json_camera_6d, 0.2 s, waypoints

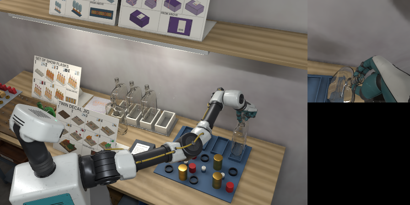R 439 79 1491, 8 76 65, 82 -42 39, 18, tips 15 28 124, 24 62 125, 6 60 125, -10 40 62, -21 40 56. Base. Camera 1328, -8 -76 -65
{"arm": {"position": [0.439, 0.079, 1.491], "rotation": [-0.572, -0.496, 0.654, 0.817, -0.421, 0.395], "gripper": 0.018, "thumb": [0.015, 0.028, 0.124], "index": [0.024, 0.062, 0.125], "middle": [0.006, 0.060, 0.125], "ring": [-0.010, 0.040, 0.062], "little": [-0.021, 0.040, 0.056]}, "base": [0.000, 0.000, 0.000]}

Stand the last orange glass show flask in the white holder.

{"arm": {"position": [0.439, 0.075, 1.488], "rotation": [-0.572, -0.496, 0.654, 0.817, -0.421, 0.394], "gripper": 0.003, "thumb": [0.017, 0.046, 0.119], "index": [0.022, 0.052, 0.122], "middle": [0.006, 0.052, 0.121], "ring": [-0.010, 0.040, 0.060], "little": [-0.021, 0.040, 0.055]}, "base": [0.000, 0.000, 0.000]}
